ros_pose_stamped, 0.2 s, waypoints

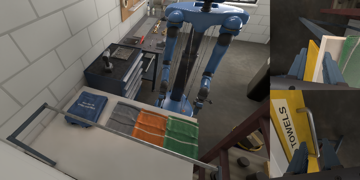R 479 -174 775, 50 0 -87, -87 0 -50, 32. L 512 160 861, 31 0 -95, 95 0 31, 35. Base. Camera 1331 -99 1902, -63 -25 -74, -36 93 -2
right_pose: {position: {x: 0.4792, y: -0.1741, z: 0.7752}, orientation: {x: -0.684, y: 0.683, z: -0.182, w: 0.183}}
right_gripper: {position: 0.0315}
left_pose: {position: {x: 0.5123, y: 0.1599, z: 0.8615}, orientation: {x: 0.700, y: 0.696, z: 0.111, w: 0.113}}
left_gripper: {position: 0.0346}
base: {forward: 0.0000, left: 0.0000, turn_left: 0.000}

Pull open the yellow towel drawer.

right_pose: {position: {x: 0.4828, y: -0.1747, z: 0.7684}, orientation: {x: -0.684, y: 0.684, z: -0.179, w: 0.178}}
left_pose: {position: {x: 0.5118, y: 0.1591, z: 0.8604}, orientation: {x: 0.700, y: 0.696, z: 0.110, w: 0.113}}
base: {forward: 0.0003, left: 0.0000, turn_left: 0.000}
